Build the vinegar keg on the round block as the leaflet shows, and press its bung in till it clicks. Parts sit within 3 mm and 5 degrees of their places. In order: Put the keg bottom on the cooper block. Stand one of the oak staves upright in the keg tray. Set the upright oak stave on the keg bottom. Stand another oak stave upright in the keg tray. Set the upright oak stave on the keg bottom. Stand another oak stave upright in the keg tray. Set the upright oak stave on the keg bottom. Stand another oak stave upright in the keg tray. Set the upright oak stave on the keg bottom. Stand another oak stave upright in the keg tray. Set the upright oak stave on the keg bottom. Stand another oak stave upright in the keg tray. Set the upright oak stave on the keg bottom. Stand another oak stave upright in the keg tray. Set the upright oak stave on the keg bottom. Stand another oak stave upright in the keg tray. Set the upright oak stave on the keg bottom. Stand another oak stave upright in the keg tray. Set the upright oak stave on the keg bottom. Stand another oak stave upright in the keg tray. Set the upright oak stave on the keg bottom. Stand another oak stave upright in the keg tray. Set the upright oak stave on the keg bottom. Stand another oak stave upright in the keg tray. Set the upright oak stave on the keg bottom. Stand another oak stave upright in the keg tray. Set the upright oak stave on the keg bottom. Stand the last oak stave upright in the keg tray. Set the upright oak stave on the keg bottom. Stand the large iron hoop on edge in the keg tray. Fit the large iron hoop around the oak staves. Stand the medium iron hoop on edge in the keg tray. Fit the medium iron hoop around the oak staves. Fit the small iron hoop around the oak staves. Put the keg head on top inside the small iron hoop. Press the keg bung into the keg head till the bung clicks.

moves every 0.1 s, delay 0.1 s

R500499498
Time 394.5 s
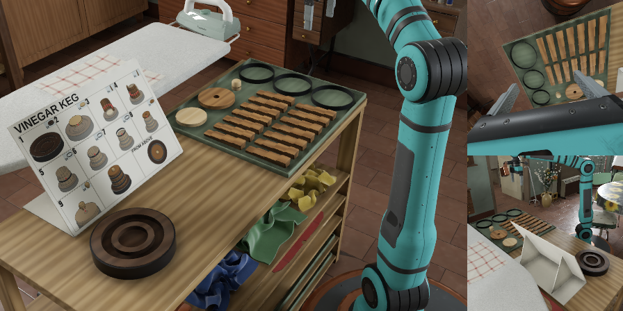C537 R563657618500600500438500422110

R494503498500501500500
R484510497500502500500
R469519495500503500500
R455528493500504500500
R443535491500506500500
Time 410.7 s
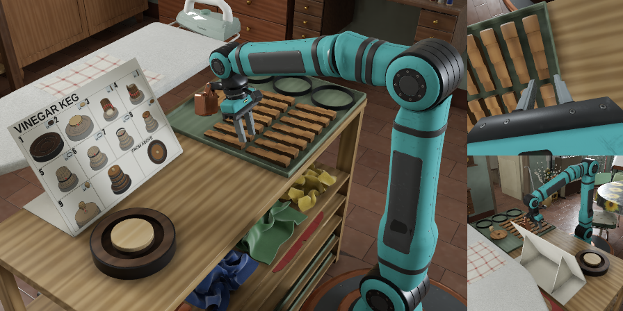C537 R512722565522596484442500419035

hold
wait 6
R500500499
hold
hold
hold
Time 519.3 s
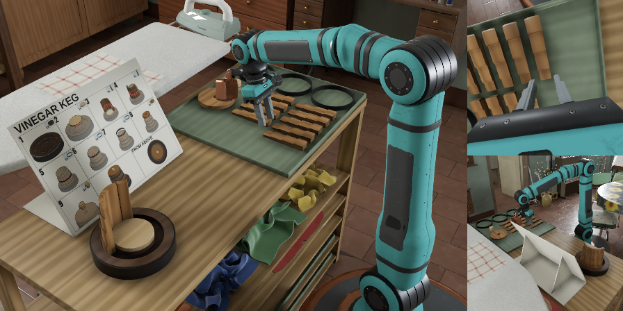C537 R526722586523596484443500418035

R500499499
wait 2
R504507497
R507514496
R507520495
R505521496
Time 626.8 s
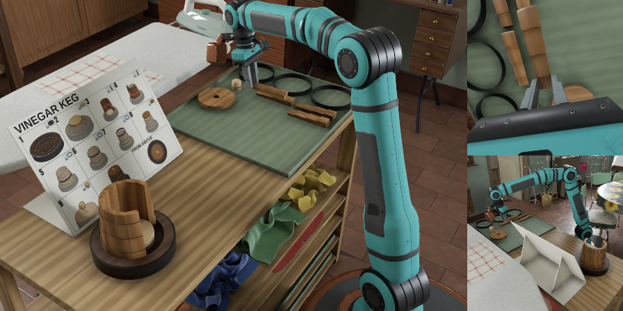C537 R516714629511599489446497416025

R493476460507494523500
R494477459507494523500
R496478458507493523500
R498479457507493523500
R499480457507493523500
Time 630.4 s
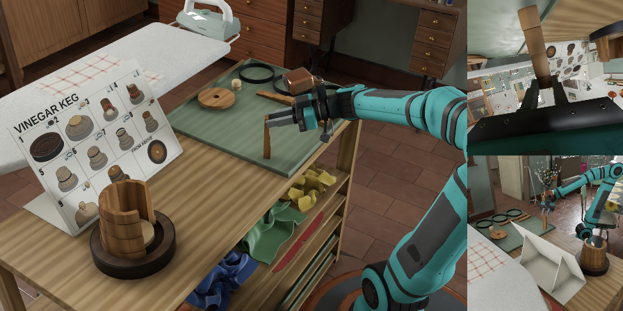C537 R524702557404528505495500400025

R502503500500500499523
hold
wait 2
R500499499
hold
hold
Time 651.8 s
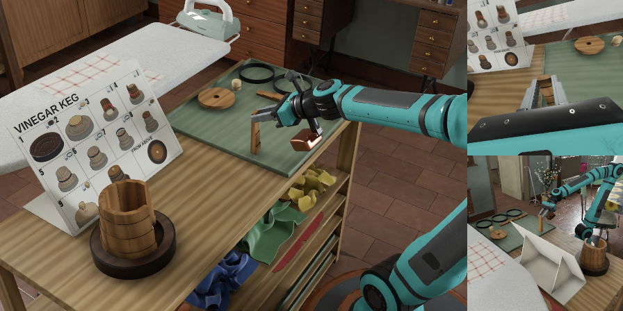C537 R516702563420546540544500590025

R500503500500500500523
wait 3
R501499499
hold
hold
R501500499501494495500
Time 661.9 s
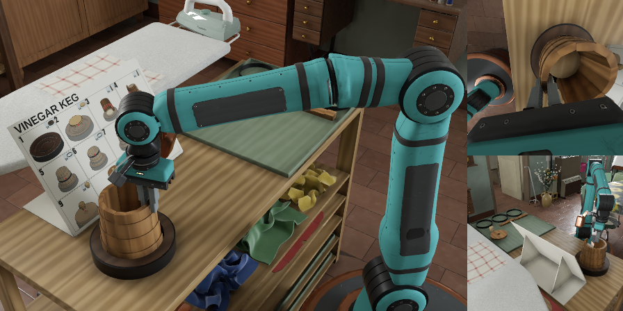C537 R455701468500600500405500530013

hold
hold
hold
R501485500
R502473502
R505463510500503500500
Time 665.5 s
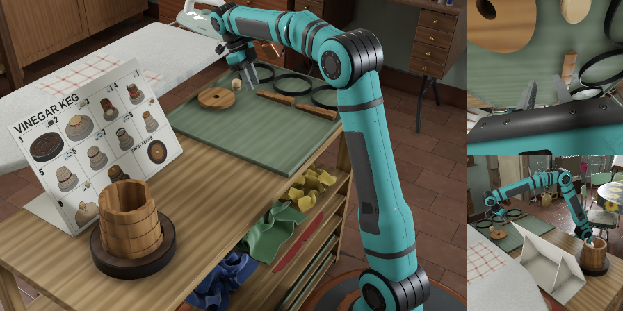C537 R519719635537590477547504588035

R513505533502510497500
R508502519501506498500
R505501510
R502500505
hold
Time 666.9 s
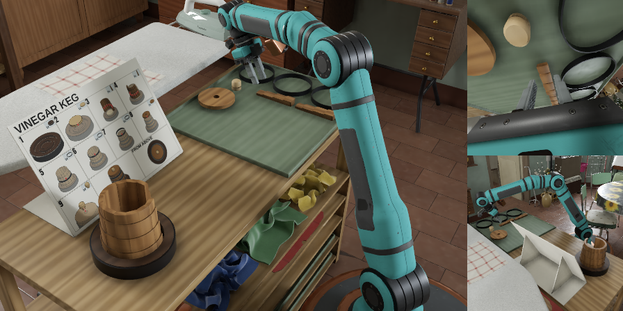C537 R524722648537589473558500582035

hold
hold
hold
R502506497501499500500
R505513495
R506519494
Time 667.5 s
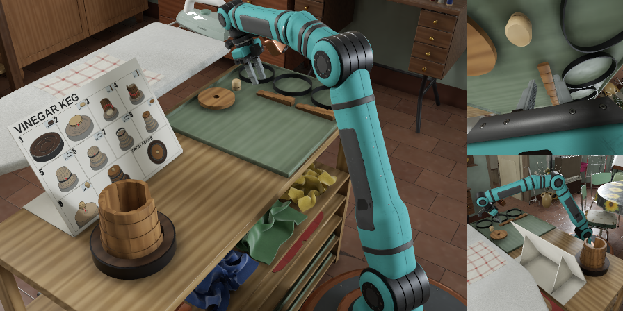C537 R524722647537589473558500582035

R505520495
R502520497
R501517498
R500512499
hold
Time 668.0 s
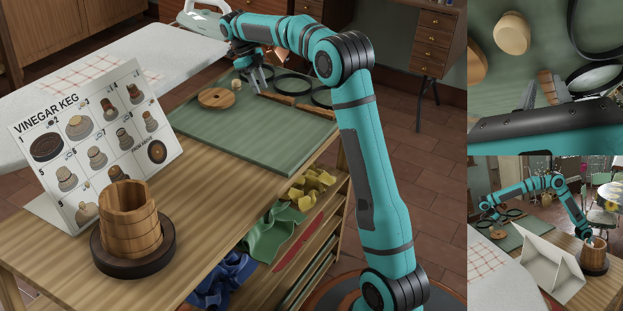C537 R525730646538589474557500582035

hold
hold
R500498498500500500479
hold
hold
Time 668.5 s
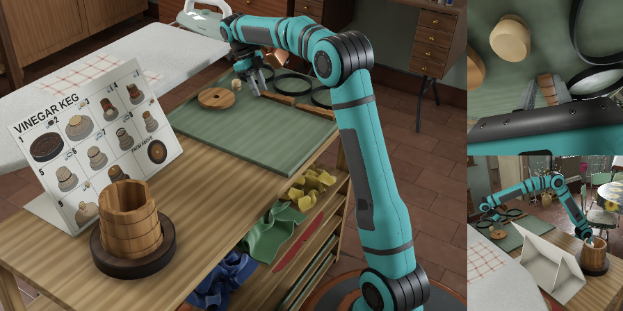C537 R525732646538589474557500582026

hold
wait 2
R501486499
R500473499
R499458497501500501500
R496451494502499504500
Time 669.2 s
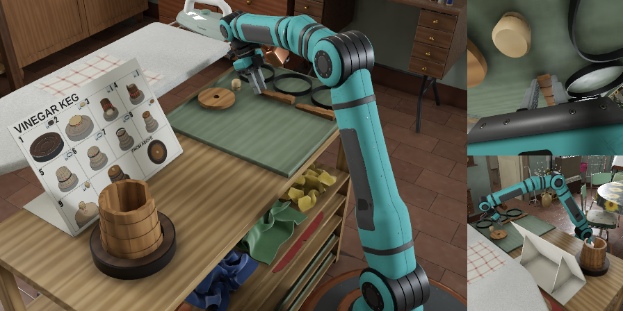C537 R525729646538589474557500582025

R490453485505499509500
R484459477508499514500
R480466469510499518500
R479472466512498520500
R479475465512498521500
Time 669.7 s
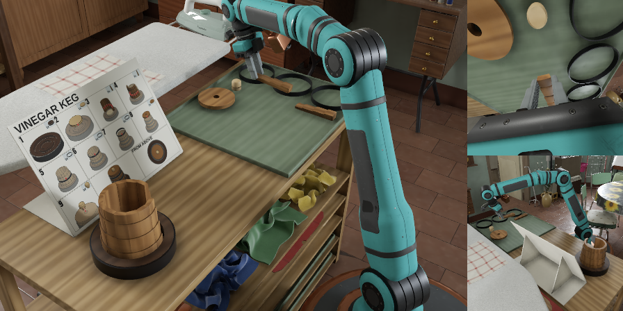C537 R521712640526595481556501583025

R480476464512498521500
R481477463512498521500
R483478462512498521500
R485479461512499521500
R486480460512499521500
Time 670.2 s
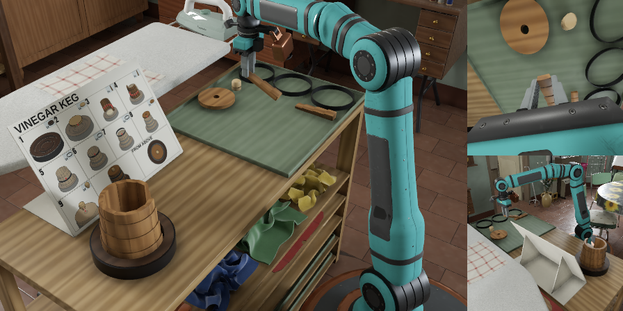C537 R513703626498600498553502585025

R488481460512499521500
R488482459512498521500
R490483459512498521500
R491484458512498521500
R492485458512498521500
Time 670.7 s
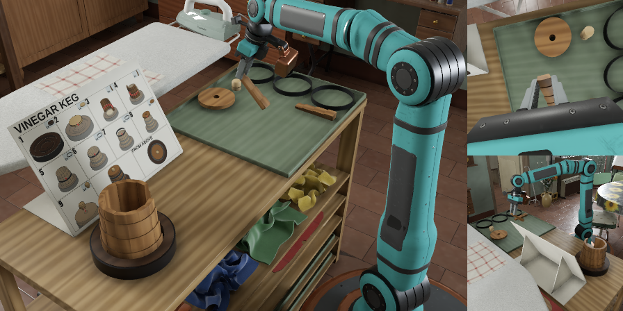C537 R507696610469594515551503586025

R493487457512498521500
R494489457512498521500
R495490457512498521500
R495492456512498521500
R496493456512498521500
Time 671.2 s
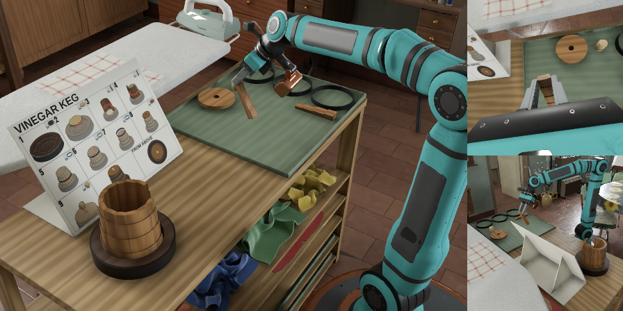C537 R504691593443577529547502588025

R497497456512498521500
R498502458512499521500
R499514465510499517500
R500525474507500513500
R501531485504500507500
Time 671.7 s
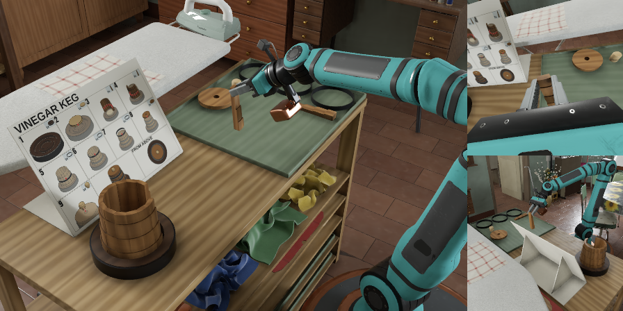C537 R502691576424552538545501589025

R501530492
R501520496
R501510498
hold
hold
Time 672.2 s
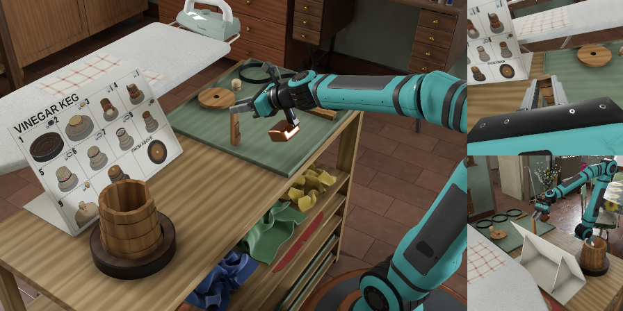C537 R502701573421546540545500589025

hold
hold
hold
R501499500
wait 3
R501503500
R501506500
R501506499
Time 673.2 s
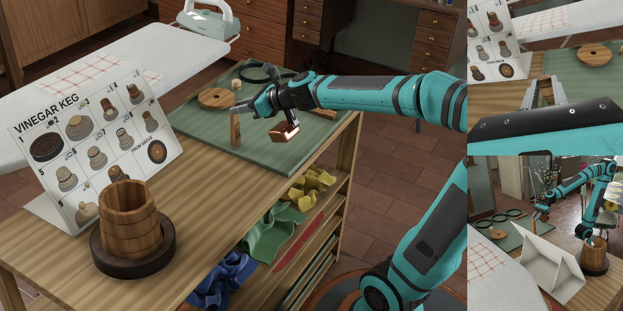C537 R502702573421546540545500589025

R501503499500500500523
hold
hold
hold
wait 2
R501499499502494495500
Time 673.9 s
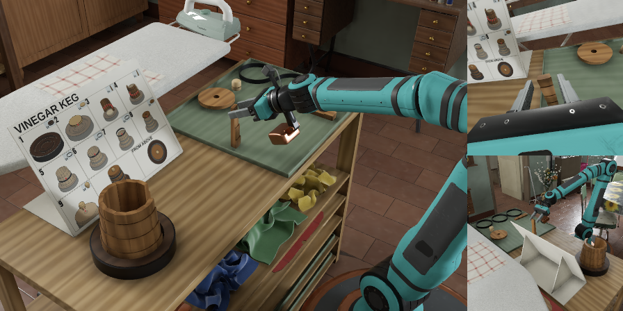C537 R502704573421546540545500589048

R500500499504487490500
R500500499507477483500
R500502499508471477500
R501501500509466473500
R501502500510464470500
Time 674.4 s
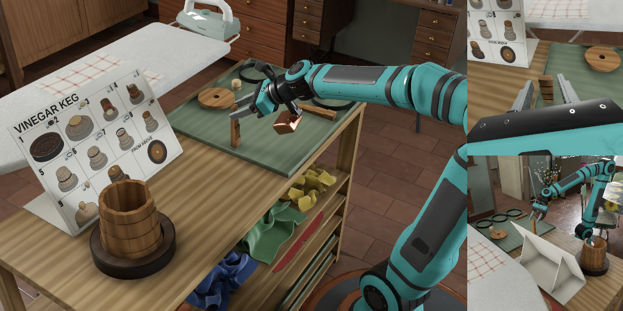C537 R501704573423559524520487597048

R501501500511463469500
R501501500511462469500
R501501499510462469500
R501501500510462469500
R501501500510462469500
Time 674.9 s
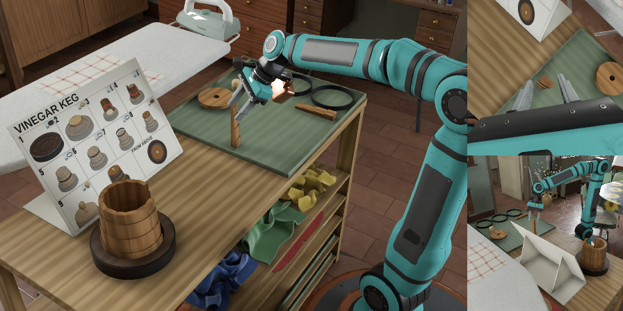C537 R502705573449586500461477589048

R500500500510463469500
R500500500510465471500
R500500499509468474500
R500499499507475479500
R500499499505481485500
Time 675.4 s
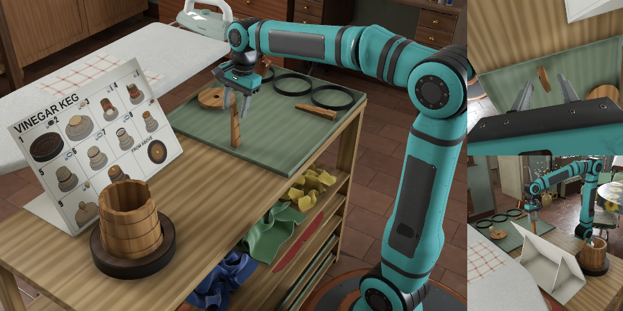C537 R502706573489599497418492556048

R500499499503489491500
R501499500501495496460
R501499500501498498460
R501499500500500500464
R500499499500500500500
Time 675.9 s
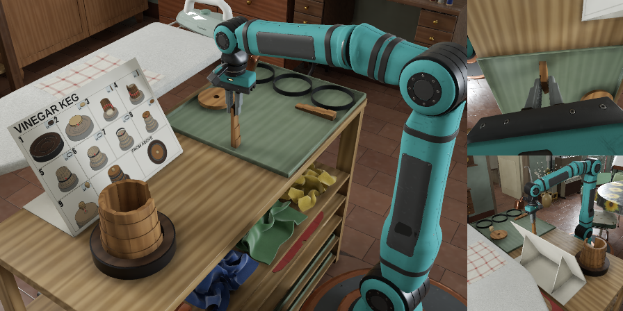C537 R502706573500600500410500545011

hold
hold
hold
R501487499
R501473498
R499455495500499500500
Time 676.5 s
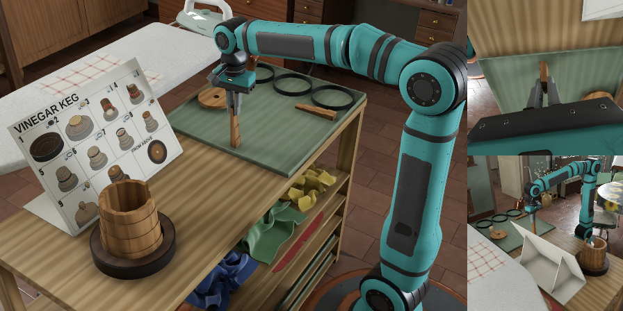C537 R502705573500600500411500545010

R496447490500498500500
R489452475500495500500
R482465459500492500500
R476480445500490500500
R473491438500488500500
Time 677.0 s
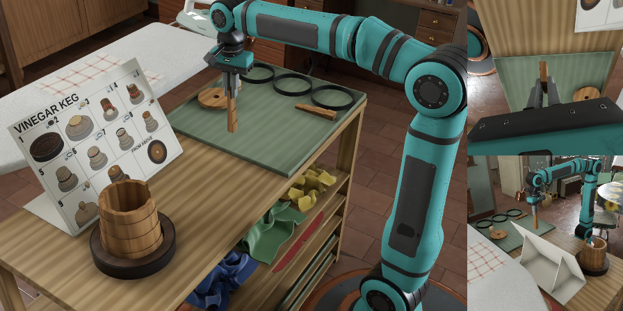C537 R499688567500600500409500541010

R472497436499488500500
R471500436499487500500
R471500436499487501500
R471500435499487501500
R471499435499488501500
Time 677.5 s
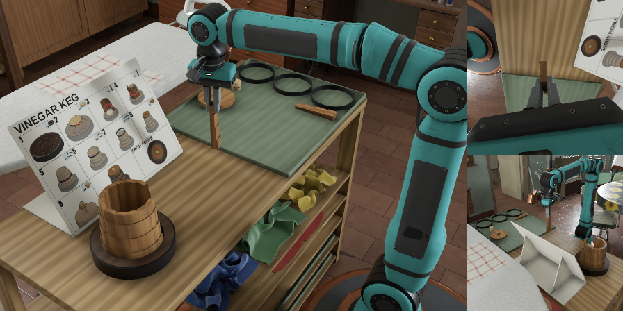C537 R487686542501600501403500525010

R471500435499488501500
R471500435500488500500
R471500435500487500500
R471500435499487500500
R471500436499487501500
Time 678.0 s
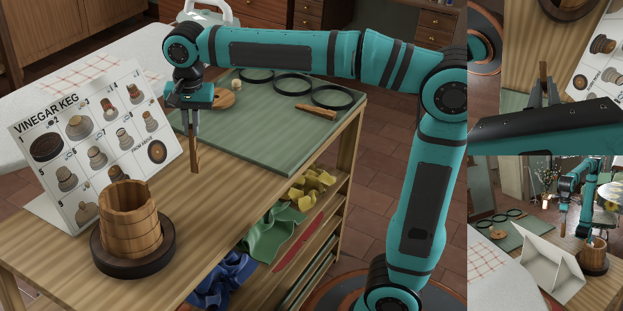C537 R474686516501600501400500507010

R472500436499488501500
R472501438499488501500
R476503444499490500500
R480505453499492500500
R485509462
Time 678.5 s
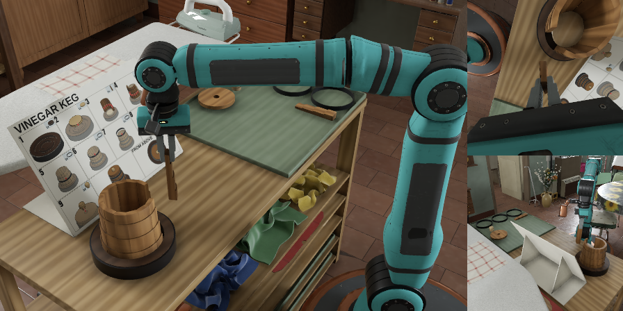C537 R463686491500600501400500490010

R489512469
R492513474
R494513478
R496509485500499500500
R498505492
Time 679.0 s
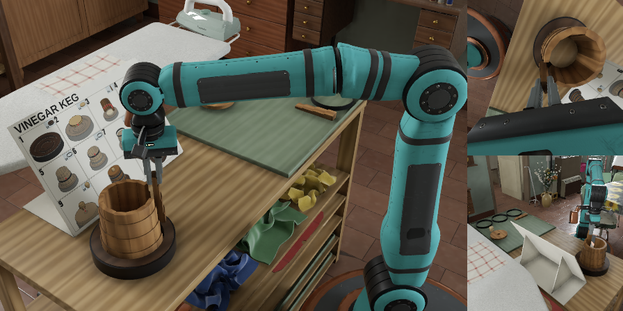C537 R457691478500600500401500486010

hold
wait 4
R502498500
R502498501
hold
hold
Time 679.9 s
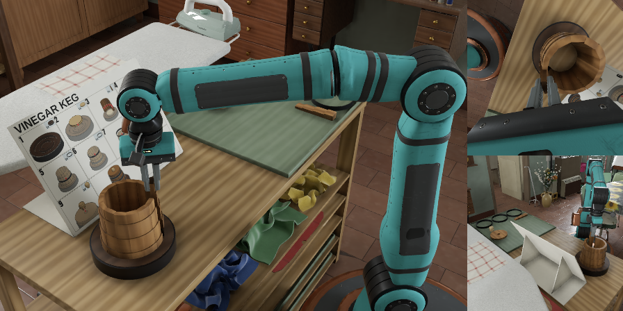C537 R456693476500600500401500485010

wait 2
R502501499
R501503498
R501505497
R501505497
R501505497499500501500
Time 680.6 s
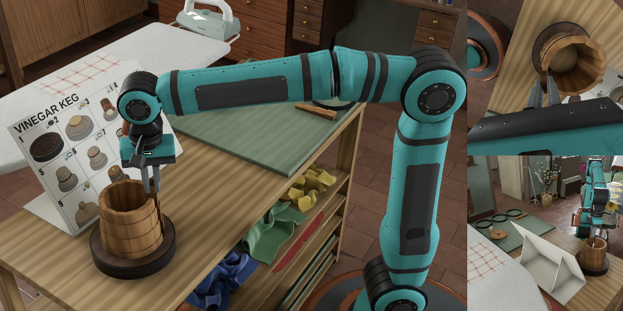C537 R456694475501600500401501485010

R501505497
R501505497
R501506498
R501506498
R501506499
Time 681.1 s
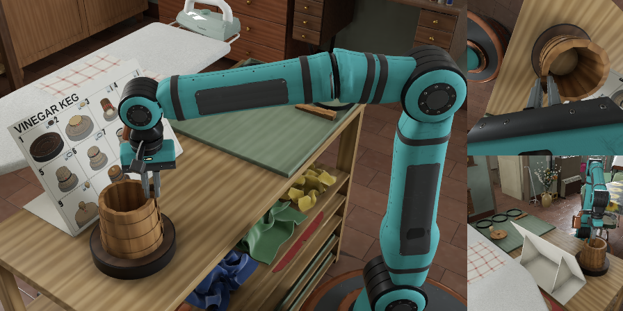C537 R456697474500600500401500485010

R501506499
R501506500
R501506500
R501506500
R502505500
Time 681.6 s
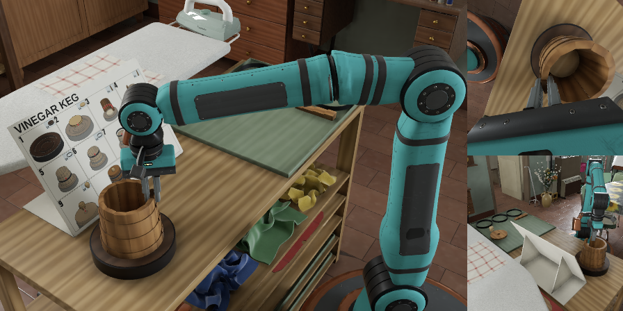C537 R456700474500600500401500485010

R502503500
hold
hold
R501499500500500500500
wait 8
R501499500500500500514
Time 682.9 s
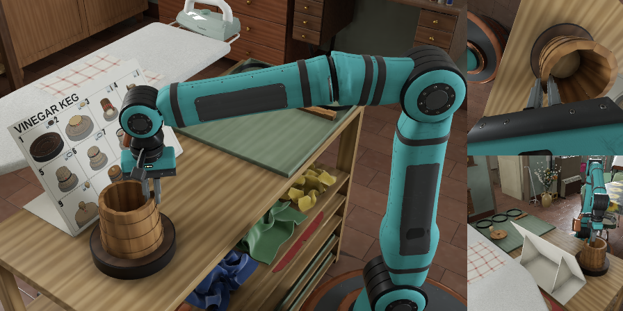C537 R456701474500600500401500485010

R501499500500500500511
hold
hold
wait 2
R502486501
R503475502500501500500
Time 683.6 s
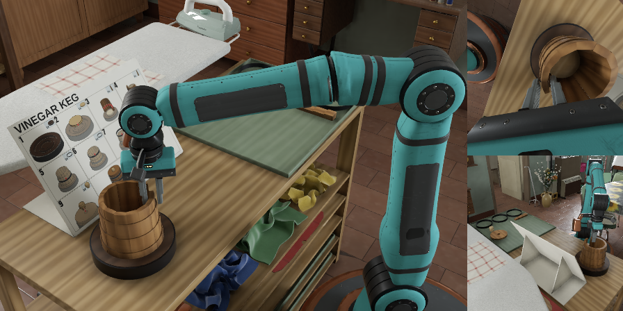C537 R456701474500600500401500485021

R508465510501504499500
R514465520502508497500
R525478539503515495500
R534494554504522493514
R542507566505526492500
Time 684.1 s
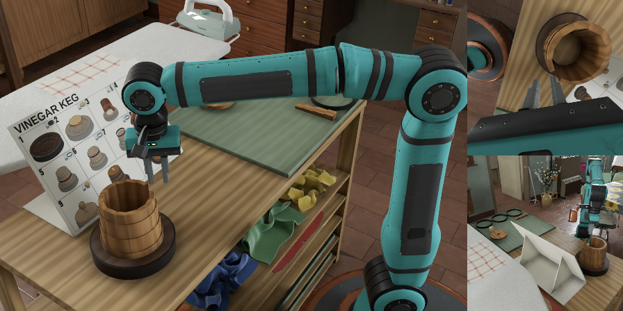C537 R461690481503600502400503496023

R545512570506528491500
R547514571506529490500
R546515571507529490500
R547515572507529490500
R547514572507529490500
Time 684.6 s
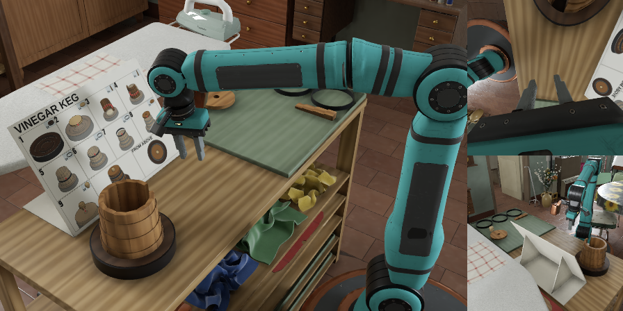C537 R479696509517598504408514535035

R547514571506529490500
R547514571506529490500
R547515570507529490500
R547515570507529490500
R546514570507529490500
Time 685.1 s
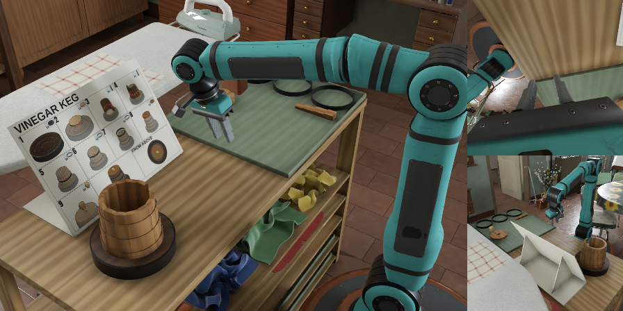C537 R497702538531595502432521570035

R546514570507529490500
R546515570507529490500
R546515570507529490500
R546515570506529490500
R545514569506529490500
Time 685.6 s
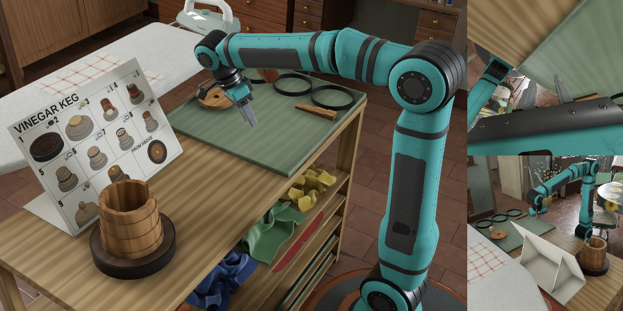C537 R516708566543590494469521593035

R545514569506529489500
R545514569507529489500
R544515569506529489500
R544515569507529490500
R544515568506529490500
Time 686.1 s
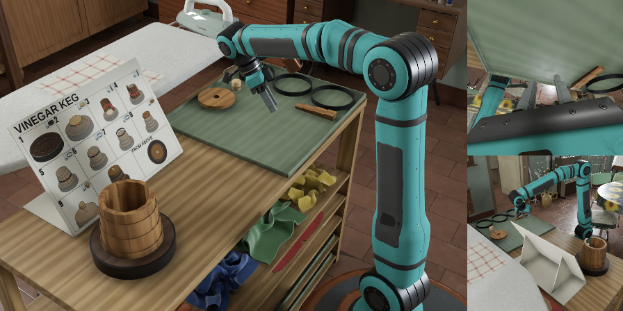C537 R534714594550585481512515598035

R543515567506528490500
R540514563506526491500
R536512557506524492500
R528509544505519493500
R520506531503513495500
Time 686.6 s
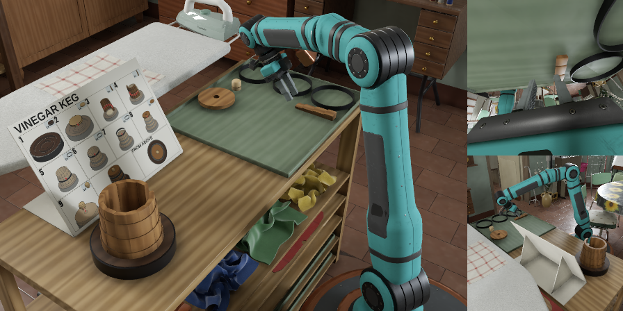C537 R550720619550580468549504587035

R512504518502508497500
R507501510501504498500
hold
hold
hold
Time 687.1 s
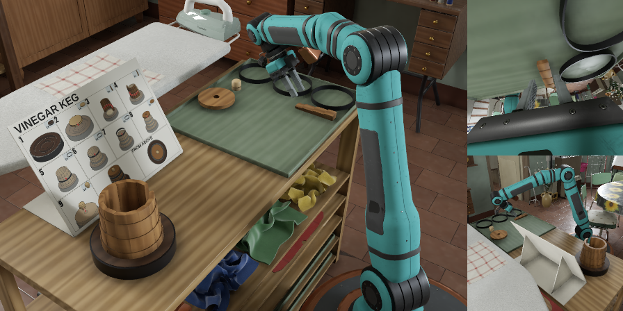C537 R554721626550579465557500582035

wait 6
R499499497
hold
hold
hold
hold
R503506497
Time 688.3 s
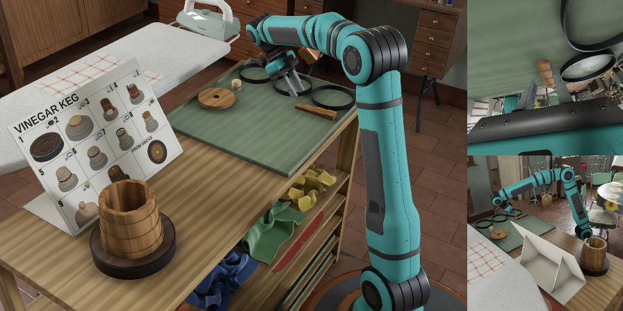C537 R554721626550579465557500582035

R506513495
R507519495
R505520496
R503520497
R501518498
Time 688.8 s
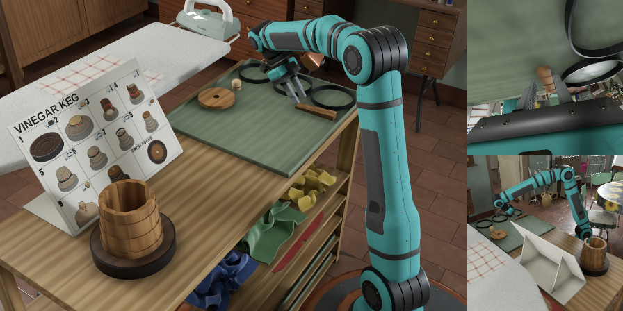C537 R556728625550579465557500582035

R500512498
R500506499
hold
hold
R500498499500500500479
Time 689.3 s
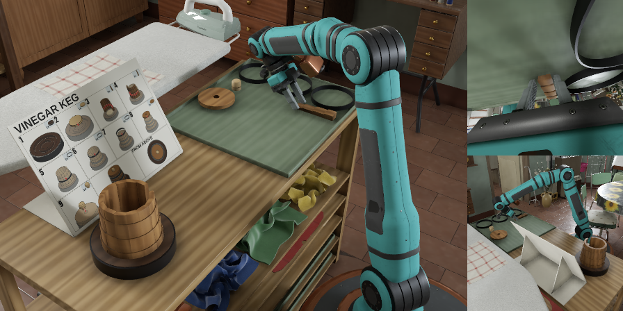C537 R556732625550579465557500582035

hold
hold
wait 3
R500487499
R500474498501500500500
R498459497501500501500
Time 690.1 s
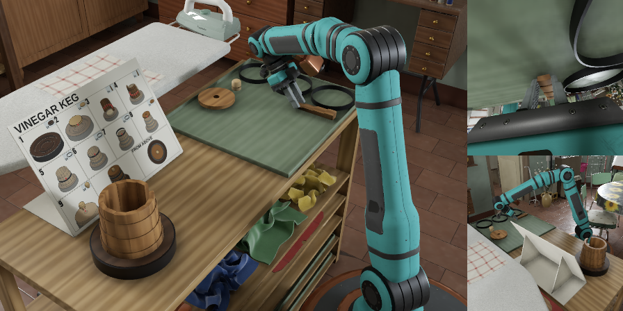C537 R556730625550579465557500582025

R495451494503499504500
R486452488505499509500
R478459481508499514500
R473466475510499518500
R471472472512499520500
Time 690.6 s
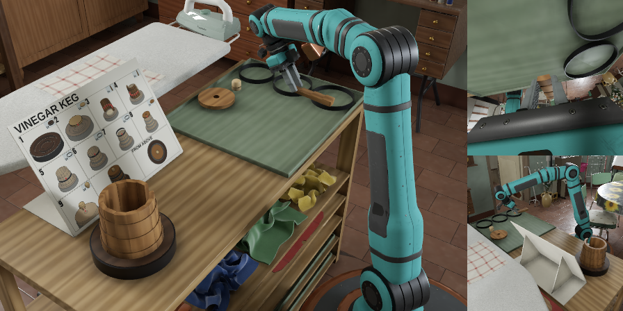C537 R551713621542586471556501583025

R471475470512498521500
R471477469512498521500
R473477469512498521500
R475478468512499521500
R476479467512499521500
